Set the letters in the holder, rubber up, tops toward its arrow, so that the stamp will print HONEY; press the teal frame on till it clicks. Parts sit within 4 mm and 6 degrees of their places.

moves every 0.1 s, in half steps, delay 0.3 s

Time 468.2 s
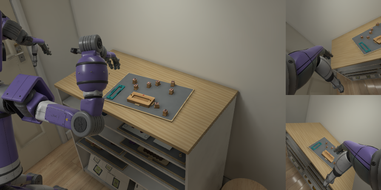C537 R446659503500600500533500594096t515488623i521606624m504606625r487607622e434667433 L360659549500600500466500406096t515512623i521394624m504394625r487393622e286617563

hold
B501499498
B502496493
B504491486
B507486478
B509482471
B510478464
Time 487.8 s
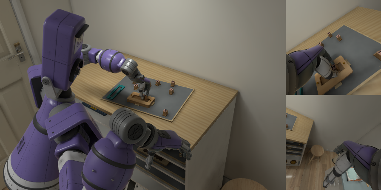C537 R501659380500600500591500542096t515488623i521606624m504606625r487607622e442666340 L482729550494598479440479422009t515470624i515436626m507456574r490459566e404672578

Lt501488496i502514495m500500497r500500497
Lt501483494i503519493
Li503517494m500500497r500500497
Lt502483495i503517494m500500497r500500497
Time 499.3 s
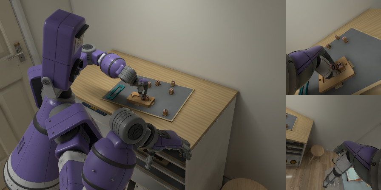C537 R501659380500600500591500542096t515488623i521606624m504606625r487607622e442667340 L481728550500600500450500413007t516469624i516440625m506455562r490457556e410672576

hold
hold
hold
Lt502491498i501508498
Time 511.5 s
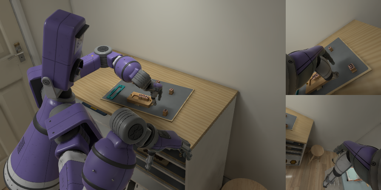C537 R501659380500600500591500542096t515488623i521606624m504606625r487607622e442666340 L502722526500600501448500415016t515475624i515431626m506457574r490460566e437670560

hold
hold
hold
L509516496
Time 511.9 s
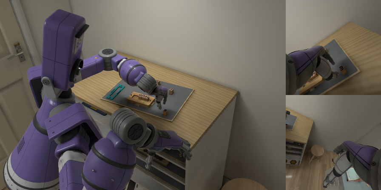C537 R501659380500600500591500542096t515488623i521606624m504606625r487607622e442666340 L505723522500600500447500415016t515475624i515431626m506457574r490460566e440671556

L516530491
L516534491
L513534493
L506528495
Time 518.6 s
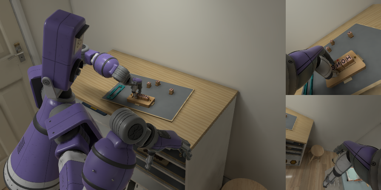C537 R501659380500600500591500542096t515488623i521606624m504606625r487607622e442667340 L473730555500600500450500414010t516471624i516437626m507455563r490457555e400673580

Lm500502507r500503506
Li499498500m500502507r500503507
L500494500m500500506r500501506
L500484500m500499504r500500504
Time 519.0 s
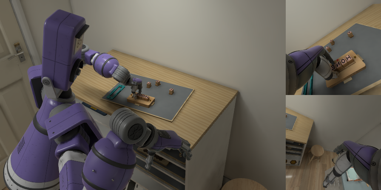C537 R501659380500600500591500542096t515488623i521606624m504606625r487607622e442667340 L473730555500600500450500414015t516475624i516434626m507456565r490458558e400673580

L501470502500502500500m500499503
L505458506500506500500r500500501
L513460518500510500500r500500501
L523476532500514500500m500500501
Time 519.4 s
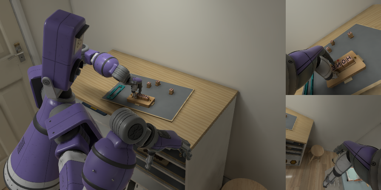C537 R501659380500600500591500542096t515488623i521606624m504606625r487607622e442667340 L473727555500600500449500414015t516475624i515432626m507457572r490460565e400671580

L535492549500516500500e485488503
L546498560500516500500
L554500572500518500500
L557502575500518500500
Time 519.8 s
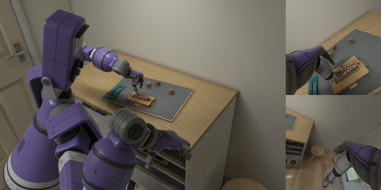C537 R501659380500600500591500542096t515488623i521606624m504606625r487607622e442666340 L476721561500600500442500418015t516475624i515432626m507457574r490460566e397668580

L556502578500518497500
L554504575500518497500
L548506566502518499500e521500495
L540510552502516499500e521498495
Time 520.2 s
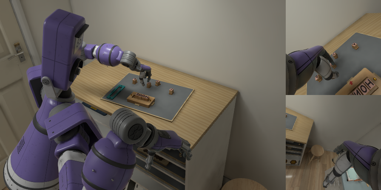C537 R501659380500600500591500542096t515488623i521606624m504606625r487607622e442666340 L488720576499600499432499427015t516475624i515432626m507457574r490460566e399669580

L530508538500514497500
L520508525500512497500
L512506516
L504504505502502499500
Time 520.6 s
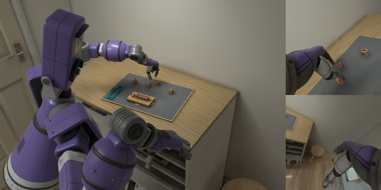C537 R501659380500600500591500542096t515488623i521606624m504606625r487607622e442667340 L498722590499600500423499436015t516475624i515432626m507457574r490460566e404669579

hold
hold
hold
L507514493
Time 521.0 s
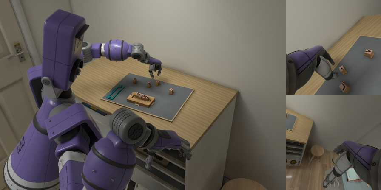C537 R501659380500600500591500542096t515488623i521606624m504606625r487607622e442667340 L500723592500600500420500440015t516475624i515432626m507457574r490460566e405669578

L511528485
L513536483
L509534489
L504528495498500501500
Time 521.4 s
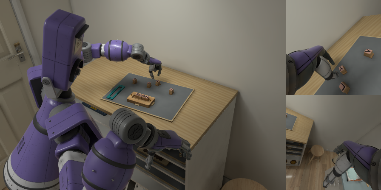C537 R501659380500600500591500542096t515488623i521606624m504606625r487607622e442667340 L501725591500600500420500440015t516475624i515432626m507457574r490460566e406671578

L500518497
L502508499
hold
hold
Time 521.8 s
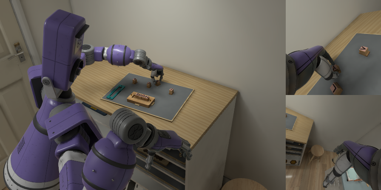C537 R501659380500600500591500542096t515488623i521606624m504606625r487607622e442667340 L502732589500600500420500440015t516475624i515432626m507457574r490460566e408673577

L498500501t499497500i500503500
Lt499495500i500506500
hold
Lt500495500i500506500
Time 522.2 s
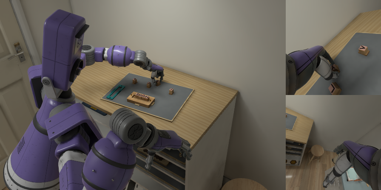C537 R501659380500600500591500542096t515488623i521606624m504606625r487607622e442667340 L503732589500600500420500440014t515474624i515433626m507457574r490460566e408673577

Lt500496500i501506500
Lt501497499i501505499
Lt501490497i502511496m500500498r500500498
Lt502484494i503516493m500500497r500500497
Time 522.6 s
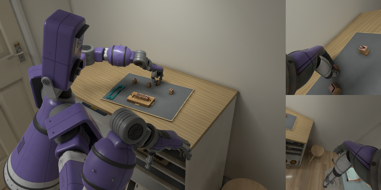C537 R501659380500600500591500542096t515488623i521606624m504606625r487607622e442667340 L502732589500600500420500440007t515470625i515438626m507457574r490460566e408673577

Lt502482494i503516494m500500497r500500497
Lt502482494i503517494m500500497r500500497
Lm500500497r500500497
Lm500500497r500500497
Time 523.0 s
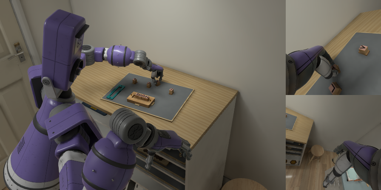C537 R501659380500600500591500542096t515488623i521606624m504606625r487607622e442667340 L502732589500600500420500440006t515469624i516440625m507457571r490460563e408673577

Lt502483495i501517494m500500497r500499497
L500498500
L500490500m500500497r500499498
L500478500500502500500
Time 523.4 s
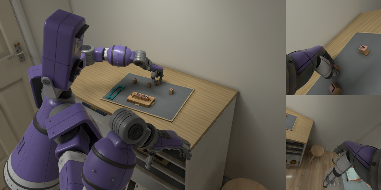C537 R501659380500600500591500542096t515488623i521606624m504606625r487607622e442667340 L502732589500600500420500440006t515469624i517439625m507457568r490460559e408673577

L499462498502512499500m500500497r500499498
L496452495500524500500
L491454491500540500500e476478508
L486460488500550500500m500498499r500499499
